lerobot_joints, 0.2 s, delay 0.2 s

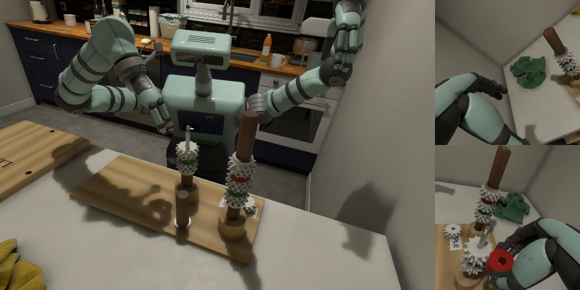R joints 121 52 -41 85 132 -110 80, 560 -33 1103, -19 30 -94, 87 50 -2, 29, tips 13 18 104, 18 60 105, 3 60 105. L joints 164 77 -77 68 160 -152 91, 493 307 1259, 0 0 -100, -100 0 0, 81, tips 13 10 103, 18 -89 104, 3 -90 105. Torso joints 75. Base. Camera 1019 103 1360, -84 -2 -54, -8 99 8
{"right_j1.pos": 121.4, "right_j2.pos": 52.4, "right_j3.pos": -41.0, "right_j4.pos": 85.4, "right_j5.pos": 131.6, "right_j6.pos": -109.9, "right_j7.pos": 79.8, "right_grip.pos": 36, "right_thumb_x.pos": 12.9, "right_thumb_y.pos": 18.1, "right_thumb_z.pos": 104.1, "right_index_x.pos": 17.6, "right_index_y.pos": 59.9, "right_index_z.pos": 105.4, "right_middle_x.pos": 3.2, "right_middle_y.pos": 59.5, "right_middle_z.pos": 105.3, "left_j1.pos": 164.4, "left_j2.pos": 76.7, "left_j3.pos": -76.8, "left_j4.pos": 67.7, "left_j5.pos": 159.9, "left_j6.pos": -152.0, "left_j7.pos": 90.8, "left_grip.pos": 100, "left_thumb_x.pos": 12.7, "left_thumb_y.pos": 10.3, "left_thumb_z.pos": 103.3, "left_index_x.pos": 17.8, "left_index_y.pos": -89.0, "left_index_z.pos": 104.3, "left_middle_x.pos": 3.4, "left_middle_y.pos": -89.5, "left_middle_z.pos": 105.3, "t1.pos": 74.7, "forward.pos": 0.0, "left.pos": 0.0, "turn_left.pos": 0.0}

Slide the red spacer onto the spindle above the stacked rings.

{"right_j1.pos": 127.1, "right_j2.pos": 46.2, "right_j3.pos": -42.2, "right_j4.pos": 73.8, "right_j5.pos": 130.7, "right_j6.pos": -111.3, "right_j7.pos": 77.1, "right_grip.pos": 17, "right_thumb_x.pos": 13.8, "right_thumb_y.pos": 33.3, "right_thumb_z.pos": 100.7, "right_index_x.pos": 17.0, "right_index_y.pos": 50.1, "right_index_z.pos": 103.3, "right_middle_x.pos": 4.1, "right_middle_y.pos": 54.2, "right_middle_z.pos": 104.1, "left_j1.pos": 164.4, "left_j2.pos": 76.6, "left_j3.pos": -76.8, "left_j4.pos": 67.6, "left_j5.pos": 159.9, "left_j6.pos": -152.0, "left_j7.pos": 90.8, "left_grip.pos": 100, "left_thumb_x.pos": 12.7, "left_thumb_y.pos": 10.3, "left_thumb_z.pos": 103.3, "left_index_x.pos": 17.8, "left_index_y.pos": -89.0, "left_index_z.pos": 104.3, "left_middle_x.pos": 3.4, "left_middle_y.pos": -89.5, "left_middle_z.pos": 105.3, "t1.pos": 74.7, "forward.pos": 0.0, "left.pos": 0.0, "turn_left.pos": 0.0}
